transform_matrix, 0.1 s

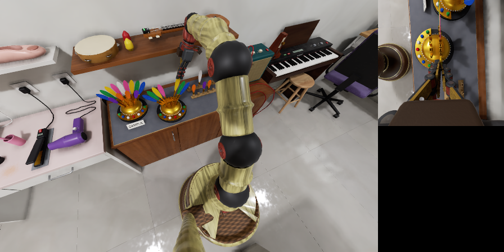R 719 30 281, 0 31 -95, 100 9 2, 2. Base. Camera 43 171 809, 49 -15 -86, -29 -96 0
matrix: -0.091 0.996 -0.003 0.719 0.948 0.087 0.305 0.030 0.305 0.025 -0.952 0.281; gripper: 0.002
base: 0.000 0.000 0.000

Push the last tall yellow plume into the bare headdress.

matrix: -0.090 0.996 -0.004 0.719 0.948 0.087 0.305 0.028 0.304 0.024 -0.952 0.281; gripper: 0.000
